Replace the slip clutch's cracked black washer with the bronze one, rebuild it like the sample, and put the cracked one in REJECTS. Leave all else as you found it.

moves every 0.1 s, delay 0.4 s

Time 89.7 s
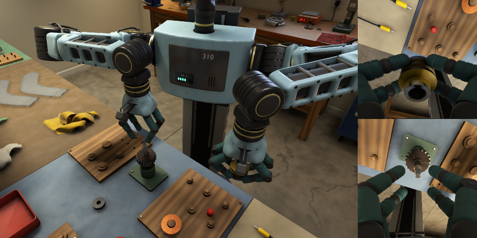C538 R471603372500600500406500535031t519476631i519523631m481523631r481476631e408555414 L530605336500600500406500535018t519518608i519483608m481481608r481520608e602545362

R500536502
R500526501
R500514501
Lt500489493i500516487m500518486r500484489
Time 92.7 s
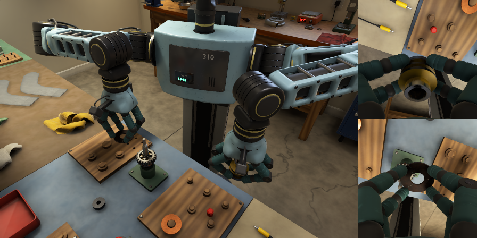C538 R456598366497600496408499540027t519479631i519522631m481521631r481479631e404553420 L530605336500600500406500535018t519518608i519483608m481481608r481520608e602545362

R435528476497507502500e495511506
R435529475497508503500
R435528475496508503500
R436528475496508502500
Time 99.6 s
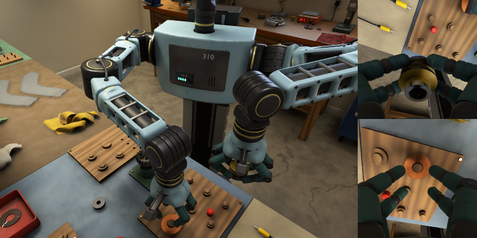C538 R491629327500600500410500544031t519476631i519523631m481524631r481476631e445569389 L530605336500600500406500535018t519518608i519483608m481481608r481520608e602545362

R500515502
hold
hold
hold
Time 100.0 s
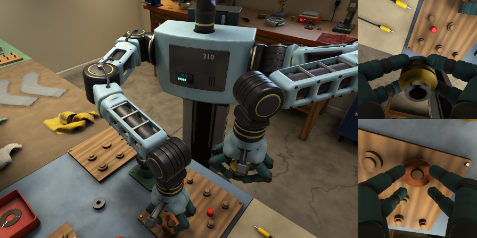C538 R491638327500600500410500544031t519476631i519523631m481524631r481476631e445574389 L530605336500600500406500535018t519518608i519483608m481481608r481520608e602545362

hold
R499500502500499500500t500504500i500495500m500495500r500504500
hold
Rt500504500m500495500r500504500
R499499501500501500500t500501500i500498500m500499500r500501500
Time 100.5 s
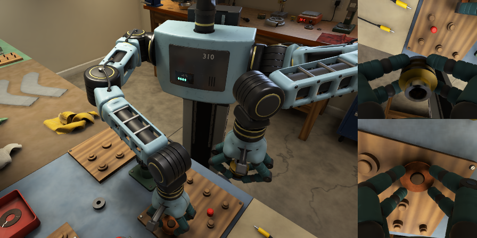C538 R491640327500600500410500544031t519476631i519524631m481524631r481476631e446575389 L530605336500600500406500535018t519518608i519483608m481481608r481520608e602545362

R499495501t500505499i500492498m500493498r500506499
R499489502t500509497i500486495m500487495r500512496
R498477505t500512496i500482493m500483493r500516494
R495466511500499500500t499508497i500487496m500489496r500511496
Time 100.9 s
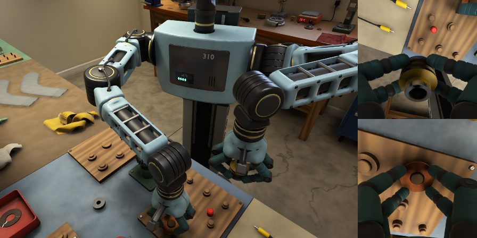C538 R491640327500600500410500544029t519477631i519522632m481520631r481479631e445574389 L530605336500600500406500535018t519518608i519483608m481481608r481520608e602545362

R489456524500498500500
R484451537500497500500m500488496
R479448545500497500500t499510497i500485495m500486495r500513496
R478448549501496500500t499511497i500483494m500485494r500515495
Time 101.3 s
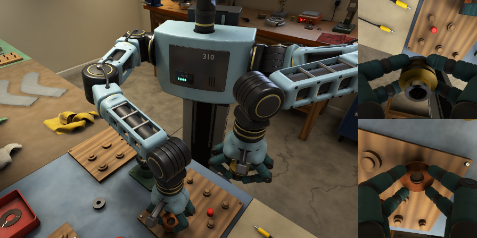C538 R490633329500600500410500544028t519478631i519522631m481520631r481480631e443571389 L530606336500600500406500535018t519518608i519483608m481481608r481520608e602545362

R476450551501496500500i500482494m500484494
R476455554501496500500
R474467558501496500500
R473479560502497500500e461489536
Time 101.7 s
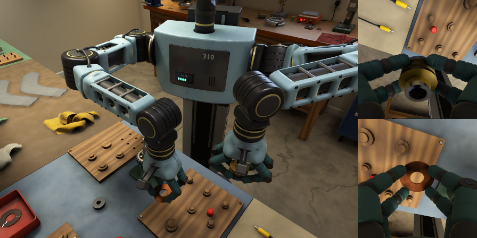C538 R485618340500600499409500542028t519477631i519522631m481520631r481479631e432564393 L530605336500600500406500535018t519518608i519483608m481481608r481520608e602545362

R476488553502497500500e468495532
R481494542
R489497525
R495499512
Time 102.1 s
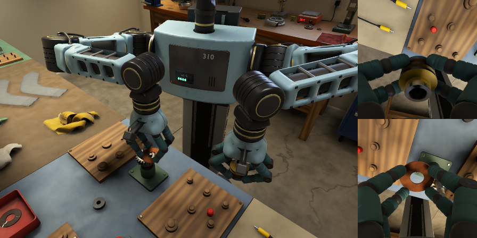C538 R476603361500600498407501537028t519477631i519522631m481520631r481479631e414557407 L530605336500600500406500535018t519518608i519483608m481481608r481520608e602545362

hold
hold
hold
hold
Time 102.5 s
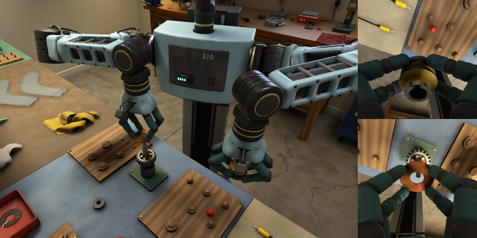C538 R471602372500600499406501535028t519477631i519522631m481520631r481479631e408556414 L530605336500600500406500535018t519518608i519483608m481481608r481520608e602545362

hold
hold
R501500501
hold
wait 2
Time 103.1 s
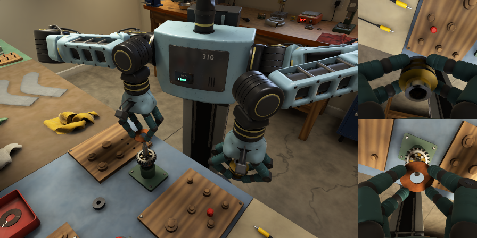C538 R471602372500600500406500535028t519477631i519522631m481520631r481479631e408556414 L530605336500600500406500535018t519518608i519483608m481481608r481520608e602545362

R500511502
R499523502
R499533502
R499536502
R500533502
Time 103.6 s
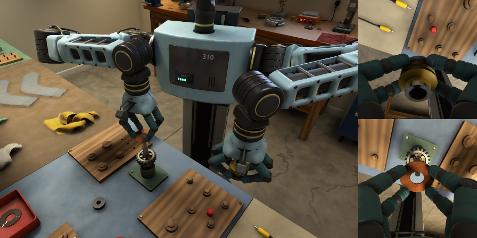C538 R471602372500600500406500535028t519477631i519522631m481520631r481479631e408557414 L530605336500600500406500535018t519518608i519483608m481481608r481520608e602545362

R500528502
R500521502
R501516502
R500509501
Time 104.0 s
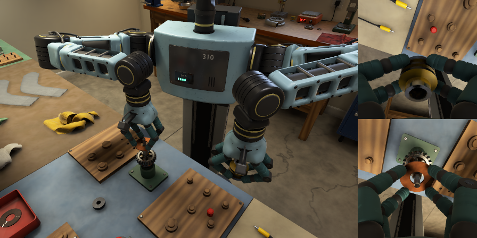C538 R471612372500600501406500535028t519477631i519522631m481520631r481479631e407561413 L530605336500600500406500535018t519518608i519483608m481481608r481520608e602545362

R500504501
R500501501
hold
hold
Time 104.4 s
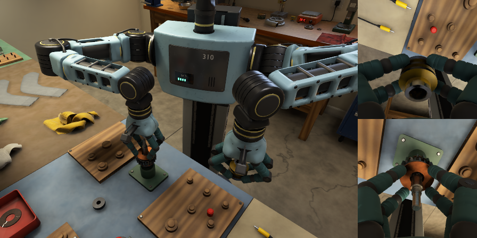C538 R471621372500600500406500535028t519477631i519522631m481520631r481479631e406565413 L530605336500600500406500535018t519518608i519483608m481481608r481520608e602545362

R500500501500499500500t499510497i500484494m500486495r500514495
Rt499506499i500491497m500493498r500507498
Rt499501500i500499499m500501500r500500499
R500497501t499499500i500502500m500504500r500497500 L498499502
R500485501m500504500 L489499508
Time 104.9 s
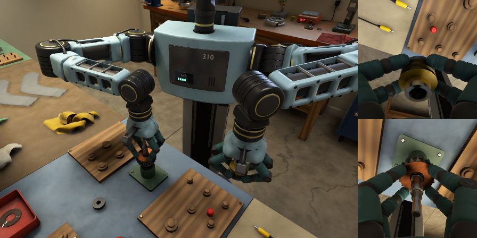C538 R471622372500600500406500535028t519477631i519522631m481520631r481479631e406565413 L530605336500600500406500535018t519518608i519483608m481481608r481520608e602545362

R500471501m500504500r500497501 L478499514
R500458502m500502500e502480502 L467499522
R498451501 L459499526
R493456496 L454499529e460487492
